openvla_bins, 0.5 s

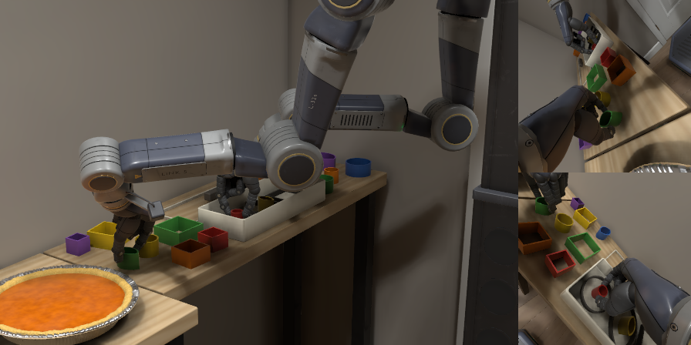R -43 75 1641, -1 95 31, -95 -10 29, 10, tips 15 30 124, 15 65 125, 6 45 63, -10 43 56, -22 42 51. L -230 139 1472, -28 84 46, -53 27 -81, 18, tips 15 -23 125, 15 -69 126, 6 -44 74, -10 -40 66, -21 -39 59. Base. Camera 611, -1 -95 -31

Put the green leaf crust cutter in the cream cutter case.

128 128 128 128 128 128 43 128 122 129 128 134 129 128 128 130 128 128 129 128 128 128 128 128 128 128 128 128 1 129 121 126 130 136 126 128 128 126 128 128 126 128 128 126 128 128 128
